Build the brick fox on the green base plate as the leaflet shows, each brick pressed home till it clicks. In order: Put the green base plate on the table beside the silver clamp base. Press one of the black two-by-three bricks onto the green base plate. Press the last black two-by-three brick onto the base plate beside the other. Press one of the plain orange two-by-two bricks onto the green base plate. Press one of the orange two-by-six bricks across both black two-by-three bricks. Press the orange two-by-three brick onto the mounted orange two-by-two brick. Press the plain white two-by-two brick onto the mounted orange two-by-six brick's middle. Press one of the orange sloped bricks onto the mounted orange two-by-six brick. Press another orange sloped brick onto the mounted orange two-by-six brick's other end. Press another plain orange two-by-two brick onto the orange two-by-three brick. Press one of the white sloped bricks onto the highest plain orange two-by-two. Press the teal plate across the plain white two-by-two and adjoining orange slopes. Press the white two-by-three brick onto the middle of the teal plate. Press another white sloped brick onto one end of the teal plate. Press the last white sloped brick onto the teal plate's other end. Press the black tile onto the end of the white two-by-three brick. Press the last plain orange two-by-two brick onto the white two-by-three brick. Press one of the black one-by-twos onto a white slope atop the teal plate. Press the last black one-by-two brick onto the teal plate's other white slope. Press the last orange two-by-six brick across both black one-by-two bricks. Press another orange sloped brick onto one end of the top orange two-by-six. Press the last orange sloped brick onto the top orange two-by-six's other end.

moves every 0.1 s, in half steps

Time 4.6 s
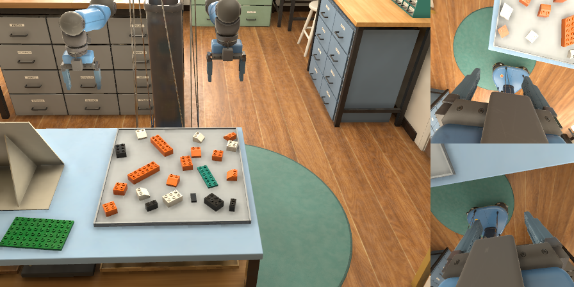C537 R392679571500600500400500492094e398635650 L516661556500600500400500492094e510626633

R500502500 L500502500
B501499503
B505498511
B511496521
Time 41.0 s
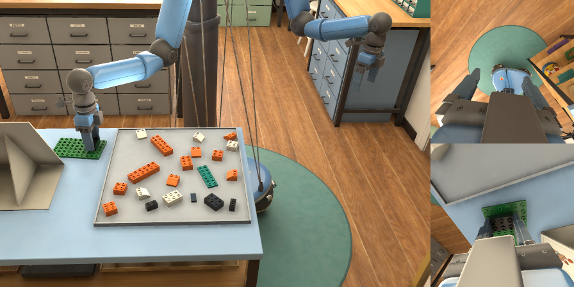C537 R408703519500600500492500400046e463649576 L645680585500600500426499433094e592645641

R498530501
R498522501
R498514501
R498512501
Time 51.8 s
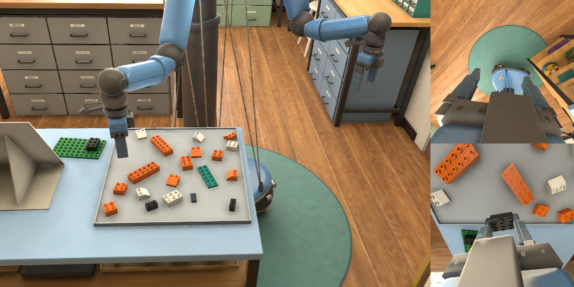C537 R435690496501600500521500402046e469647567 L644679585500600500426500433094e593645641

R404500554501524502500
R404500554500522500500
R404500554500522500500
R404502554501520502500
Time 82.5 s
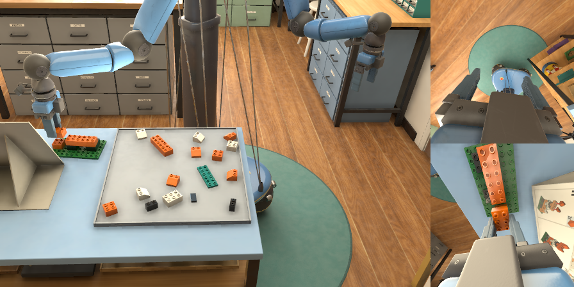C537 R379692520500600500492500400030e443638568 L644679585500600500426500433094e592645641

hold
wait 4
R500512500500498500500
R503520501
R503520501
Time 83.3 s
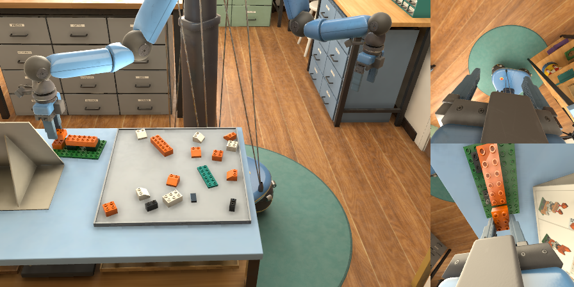C537 R380694520500600500493500400030e443638568 L644679585500600500426500433094e592645641

R500516500
R500514500
R503512501
R503512501
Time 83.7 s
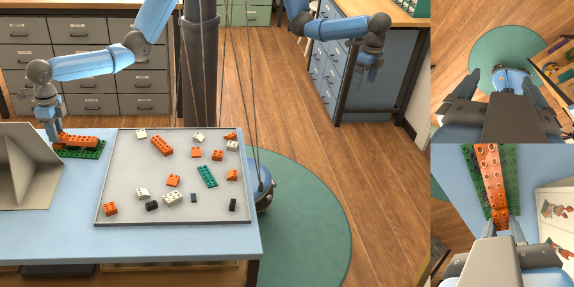C537 R380697520500600500493500400030e444639568 L644679585500600500426500433094e592645641

R500512500
R498516501
R498518501
R500520500
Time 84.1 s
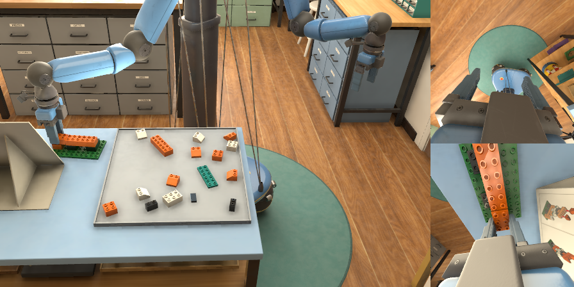C537 R380699520500600500493500400030e443638568 L644679585500600500426500433094e592645641

R500522500
hold
hold
R500512500
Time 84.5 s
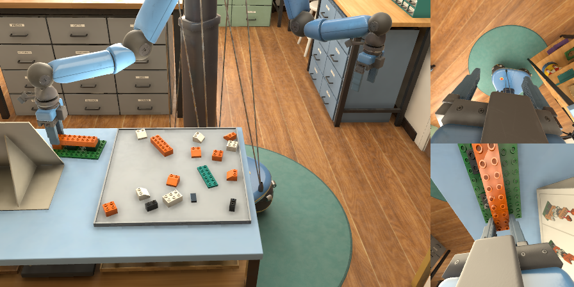C537 R380699520500600500493500400030e443638568 L644680585500600500426500433094e592645641

R500506500
R500504500
hold
hold
R501504502500500500510
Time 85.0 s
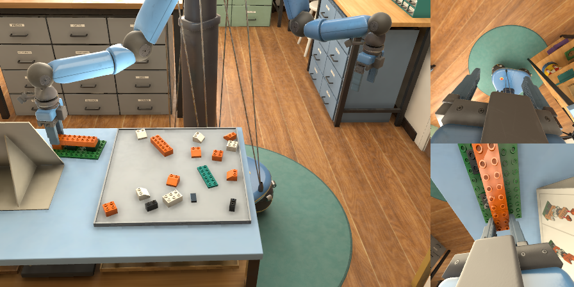C537 R380699520500600500493500400030e444639568 L644679585500600500426500433094e592645641

R500504500500500500509
hold
hold
R498498501
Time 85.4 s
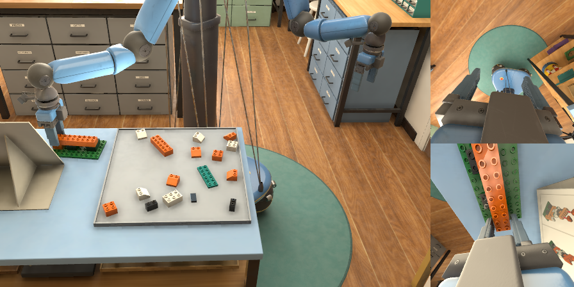C537 R380699519500600500493500400039e444639568 L644679585500600500426500433094e592645641

R498482501
R503464501500500500508
R524456500500496500500
R552458501502492499500
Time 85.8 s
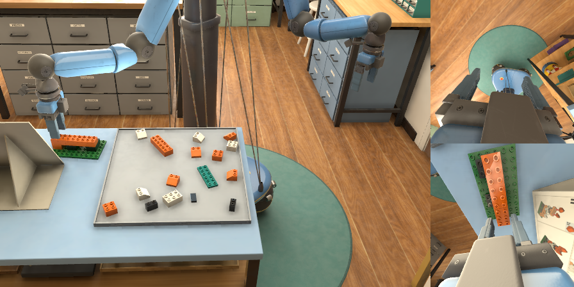C537 R384691520500600500495500400041e446640569 L644679585500600500426500433094e592645641

R578472500502484499500
R599486500500476500500
R609496500499472498500
R612502500501470497500
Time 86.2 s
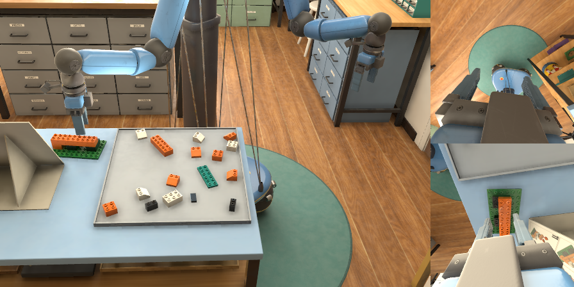C537 R405687520500600500513500401047e459647574 L644679585500600500426500433094e592645641

R610504502502466499500
R610504502500466500500
R609502500499464498500
R609504500501462497500
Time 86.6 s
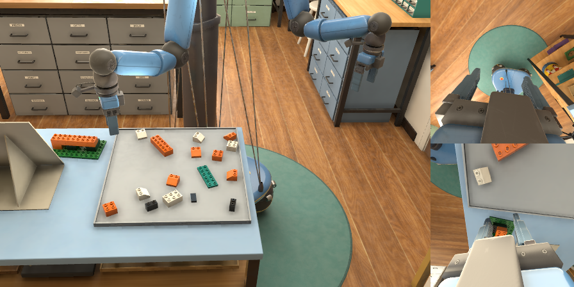C537 R429687520499600500539500408047e472652582 L644679585500600500426500433094e592645641

R609506500502462499500
R608508501502464499500
R607508499499464498500
R607508499499462498500
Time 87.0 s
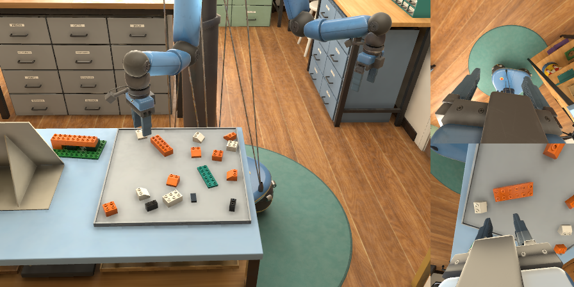C537 R453688520499600500563500422047e481654590 L644679585500600500426500433094e592645641

R607506499501462497500
R608506501501462497500
R609504500499464498500
R611504499499464498500
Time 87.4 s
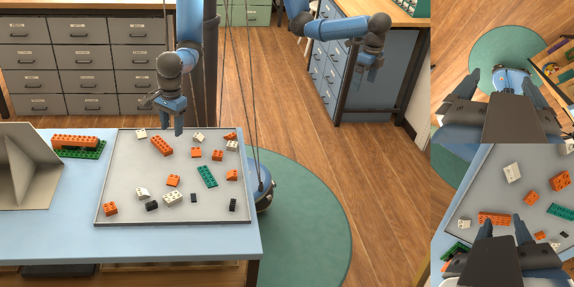C537 R477689520499600500582500442047e484655596 L644679585500600500426500433094e592645641

R611504499500464500500
R612504500502466499500
R609502500501470497500
R609502500499472498500
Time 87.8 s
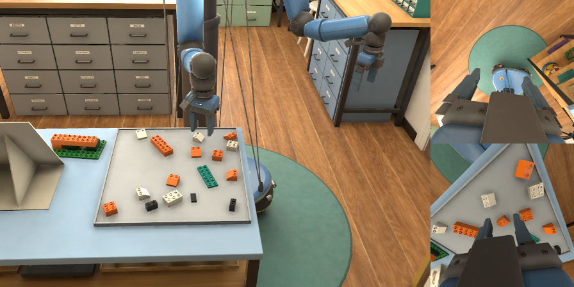C537 R501689520499600500593501464047e486655596 L644679585500600500426500433094e592645641

R608502498499476498500
R601504498501482497500
R579518499501490497500
R553534500
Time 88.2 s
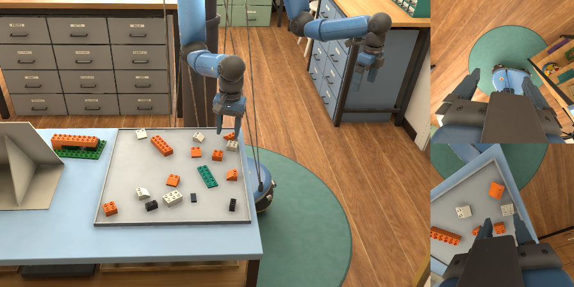C537 R520691520499600500597501475047e488654591 L644679585500600500426500433094e592645641

R527532501
R507522500
R500512500
R500508500
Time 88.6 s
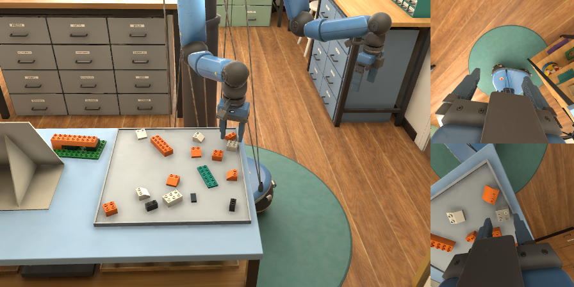C537 R522695520500600500597500475047e489654591 L644679585500600500426500433094e592645641

hold
hold
hold
R503508501
R503516501500498500500
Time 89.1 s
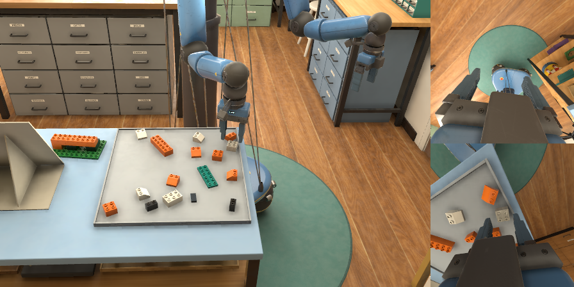C537 R522696520500600500597500475047e489654591 L644679585500600500426500433094e592645641

R501524502
R501528502
R500528500
R500526500500500500474
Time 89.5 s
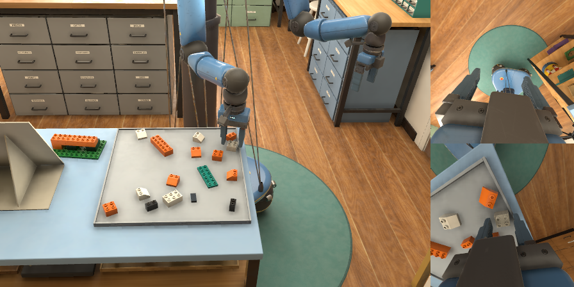C537 R523701520500600500597500476047e489654592 L644679585500600500426500433094e592645641

R500518500
R500510500
R500506500
hold
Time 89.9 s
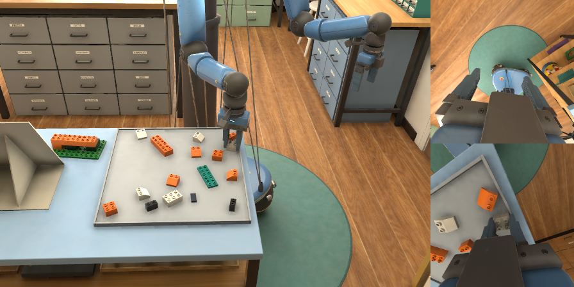C537 R523703520500600500597500476031e488654592 L644679585500600500426500433094e592645641

R500504500500500500490
R500504500500500500490
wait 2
R500486500
R497466499
R487452499500502500500
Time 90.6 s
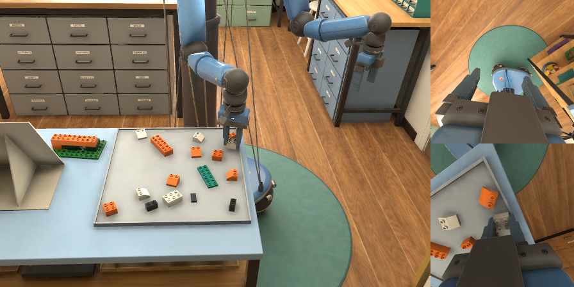C537 R522699520500600500597500476030e488654592 L644679585500600500426500433094e592645641

R470450499500506500500
R438460499500514500500
R412472500500522500500
R400484499501530502500
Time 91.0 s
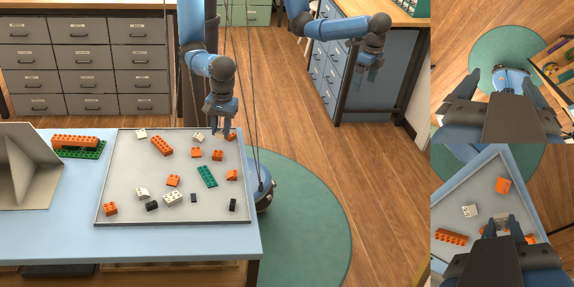C537 R510690520501600500594499466030e487655594 L644679585500600500426500433094e593645641

R397494498501534502500
R400500499501534502500
R404502498499534503500
R407502499499536503500
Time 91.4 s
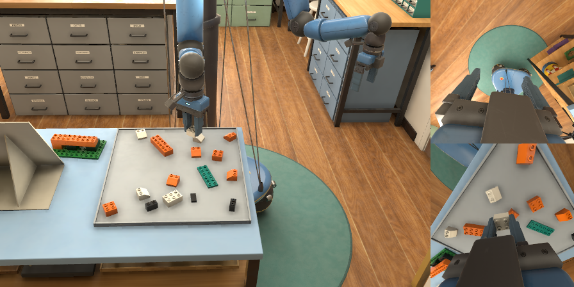C537 R488689520501600500582499443030e485655596 L644679585500600500426500433094e592645641

R408502498501536502500
R411502498501536502500
R411504498499536503500
R413502497498534501500
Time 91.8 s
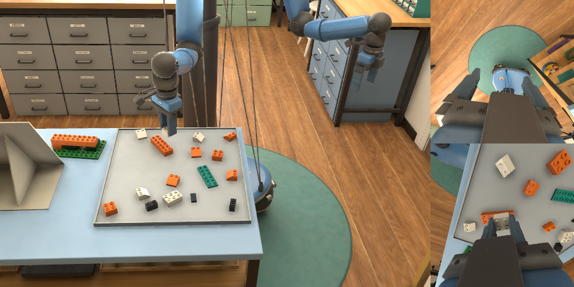C537 R468689519500600500564500423030e484655594 L644679585500600500426500433094e593645641

R413500497500534500500
R413500497501536502500
R413500497499536503500
R411498498499536503500
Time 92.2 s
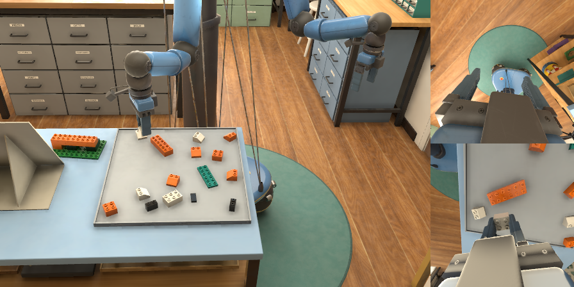C537 R449688519501600500541500409030e480654589 L644679585500600500426500433094e593645641

R407496499501534502500
R404492498501534502500
R403490497500534500500
R401488498500534500500
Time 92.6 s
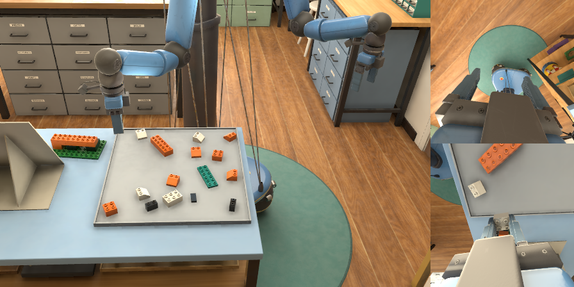C537 R429686518501600500516500401030e472652581 L644679585500600500426500433094e593645641

R398486497501532502500
R398492497499528503500
R404502498499522503500
R425518501500512500500
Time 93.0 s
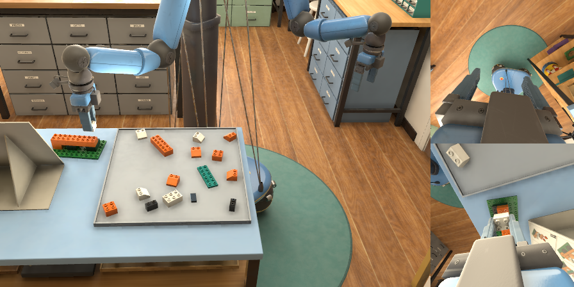C537 R406684518500600500494500400030e460647573 L644679585500600500426500433094e592645641

R451530500
R476528500
R494520499499500503500
R502512499
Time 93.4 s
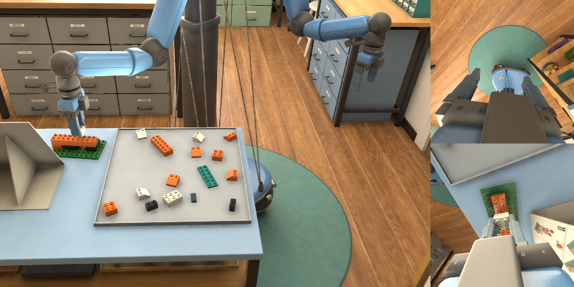C537 R399689518500600500492500400030e457646572 L644679585500600500426500433094e592645641

R503508501
hold
hold
hold
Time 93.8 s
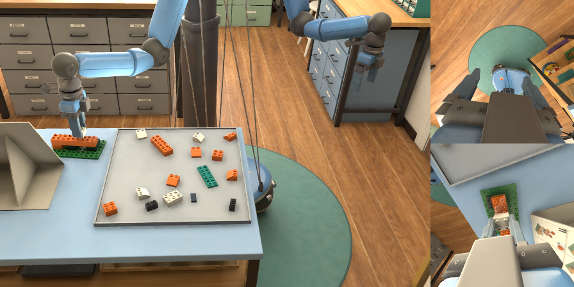C537 R400690518500600500492500400030e457646572 L644679585500600500426500433094e593645641

hold
hold
hold
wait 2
R500510500
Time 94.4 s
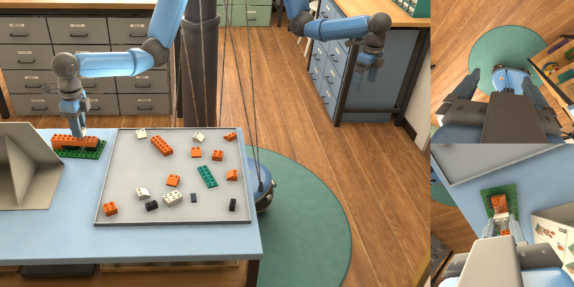C537 R400690518500600500492500400030e457646572 L644679585500600500426500433094e592645641

R500516500
R501516502
R500514500
R500516500
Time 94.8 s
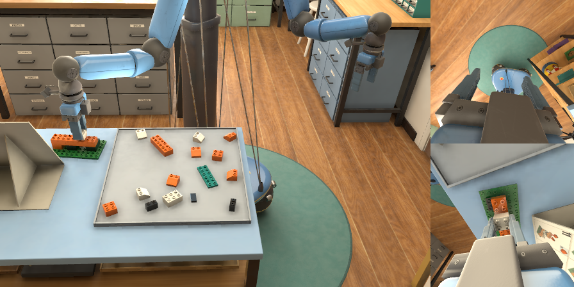C537 R400693518500600500492500400030e457646573 L644679585500600500426500433094e592645641

R500518500
R500520500
R500522500
hold
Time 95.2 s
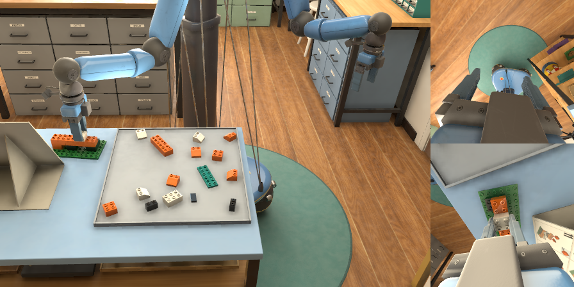C537 R400694518500600500492500400030e457646573 L644680585500600500426500433094e592645641

R500518500
R500512500
R500506500
R500504500
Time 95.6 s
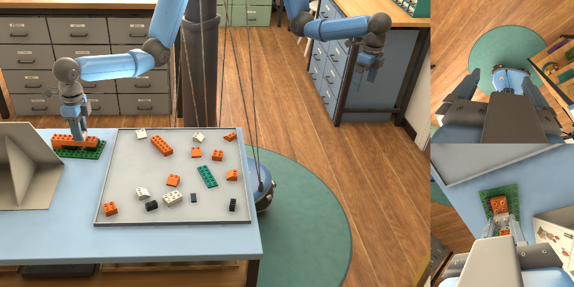C537 R400694518500600500492500400030e457646573 L644680585500600500426500433094e592645641

hold
hold
R500504500500500500510
R500504500500500500509
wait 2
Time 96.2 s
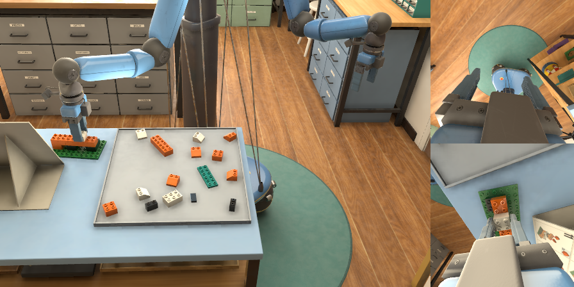C537 R400694518500600500492500400040e457646573 L644679585500600500426500433094e592645641

R500500500
R500482500
R503466501500500500508
R519458499500506500500
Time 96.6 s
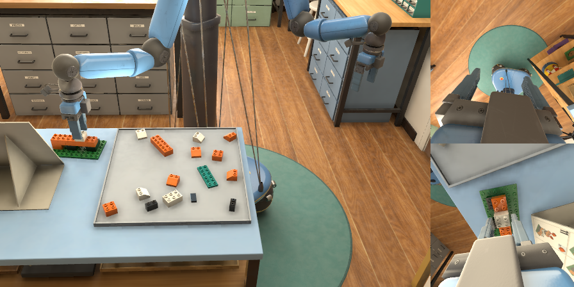C537 R400690518500600500492500400039e457646573 L644679585500600500426500433094e592645641

R541460496500512500500
R564474495500520500500
R581488495502530499500
R586502494501534497500
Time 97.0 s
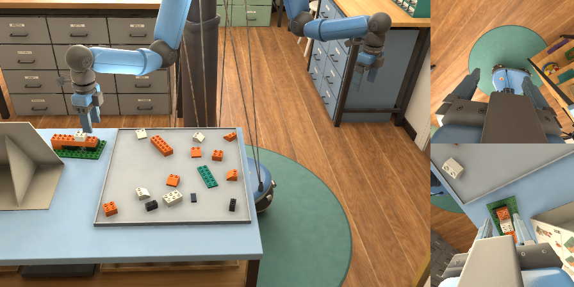C537 R413684517499600500477500403047e464649575 L644679585500600500426500433094e592645641

R580514493499534498500
R574516495500534500500
R571514494500536500500
R569512494499536498500
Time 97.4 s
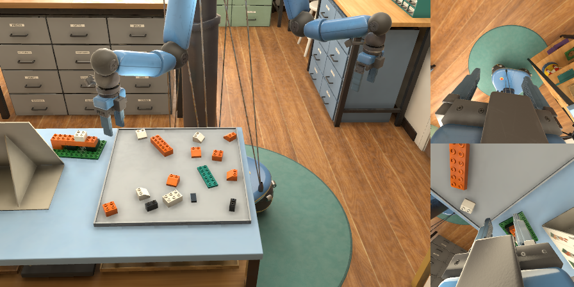C537 R431686516499600500452499412047e473652580 L644679585500600500426500433094e592645641

R567510495501534497500
R567508495502534499500
R567508495500534500500
R564508495499534498500
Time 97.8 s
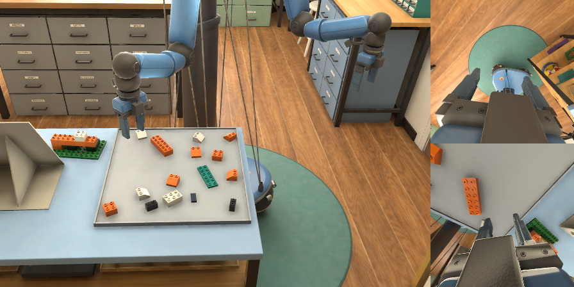C537 R446687514499600500431500428047e478653584 L644679585500600500426500433094e592645641

R565506496499534498500
R567504495500536500500
R569506494500536500500
R570506493499534498500
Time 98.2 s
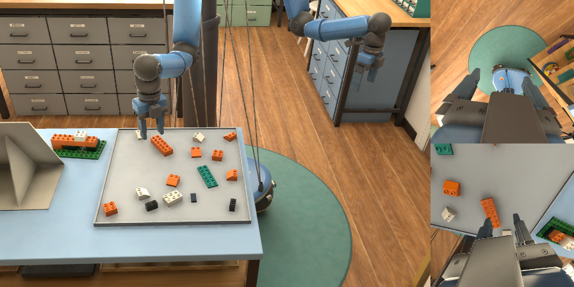C537 R460688513499600500414499449047e482654587 L644679585500600500426500433094e592645641

R574504495501534497500
R577502495501534497500
R580502493500534500500
R585504493500532500500
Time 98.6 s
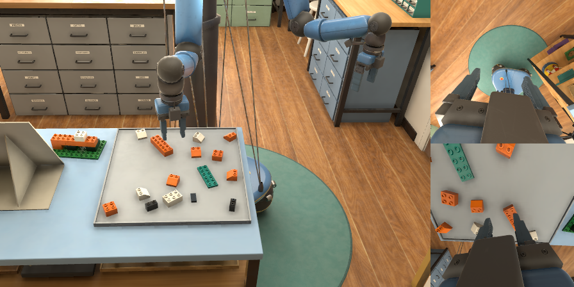C537 R478688512499600500404499473047e484654588 L644679585500600500426500433094e592645641

R583508494499528498500
R564522495499516498500
R544534497
R523530499
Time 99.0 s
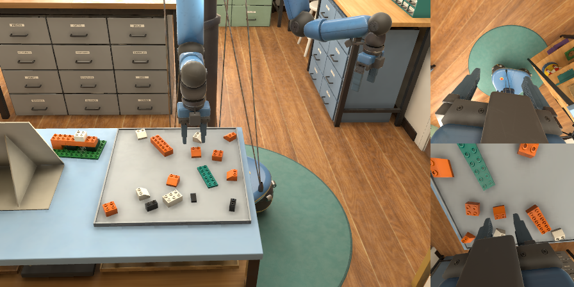C537 R492692511499600500401499486047e486654588 L644679585500600500426500433094e592645641

R506520498
R499512498
R498508501
hold
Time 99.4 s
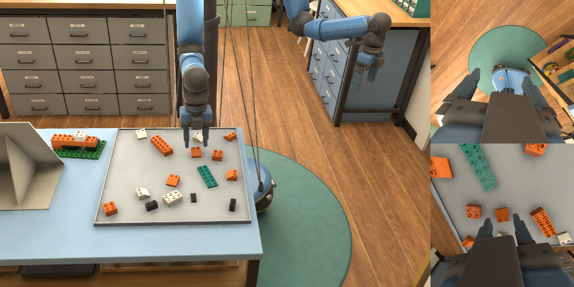C537 R493695511500600500401500486047e486654589 L644679585500600500426500433094e592645641

R500502500
hold
hold
R500510500
R498518501
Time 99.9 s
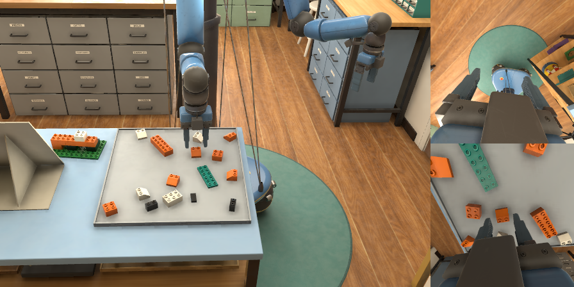C537 R493696511500600500401500486047e486654589 L644679585500600500426500433094e592645641

R499524503
R501526502
R500528500
R498526501500500500474
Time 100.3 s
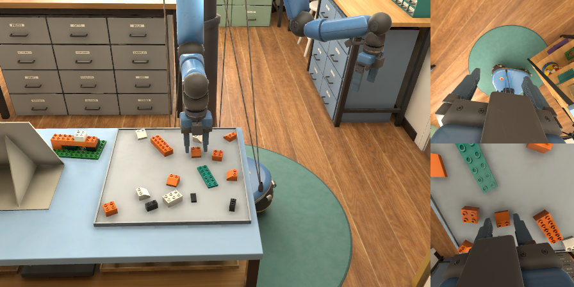C537 R493701511500600500401500486047e486654590 L644679585500600500426500433094e592645641

R500518500
R500512500
hold
hold
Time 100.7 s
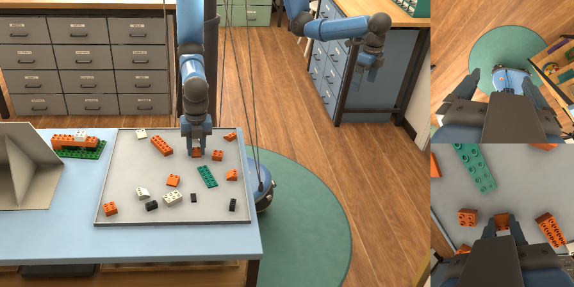C537 R493703511500600500401500486031e486654590 L644679585500600500426500433094e592645641

R500504500500500500490
R500504500500500500490
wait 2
R500484500
R498464501
R486452500500498500500
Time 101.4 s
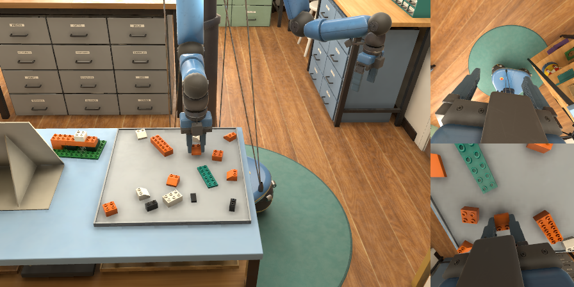C537 R493699511500600500401500486030e486654590 L644679585500600500426500433094e592645641

R468450503500492500500
R445456504500480500500
R426468505500470500500
R421482506501466502500
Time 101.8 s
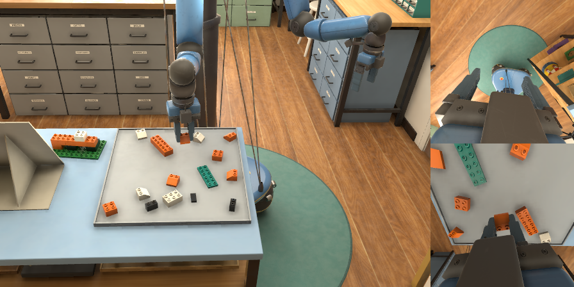C537 R482689512501600499404500472030e485654589 L644679585500600500426500433094e593645641

R424492506501466502500
R430500504501464502500
R435502504501464502500
R436500505501466502500
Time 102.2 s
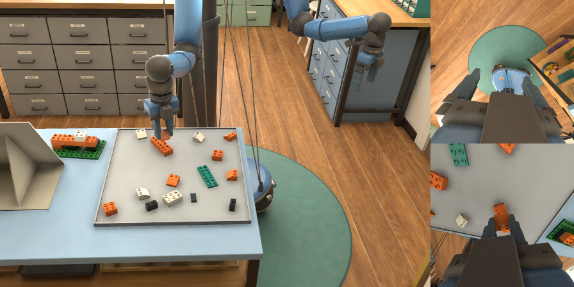C537 R466688513500600500415500447030e482654588 L644679585500600500426500433094e592645641

R436500505500466500500
R437500504498464501500
R439500503498464501500
R439500503501466502500
